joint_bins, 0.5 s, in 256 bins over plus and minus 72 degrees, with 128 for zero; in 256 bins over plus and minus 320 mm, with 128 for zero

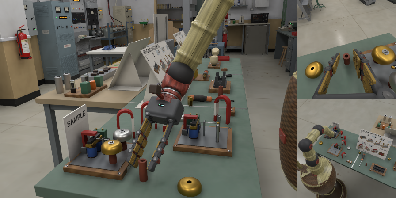R joints -5 6 86 60 89 44 39, 589 240 54, 27 72 -64, 93 -36 -1, 43. Torso joints 322. Base. Camera 444 798 400, 21 -93 -31, -98 -20 -5

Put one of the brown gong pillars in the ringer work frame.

128 131 127 128 130 128 126 83 128 128 128 128
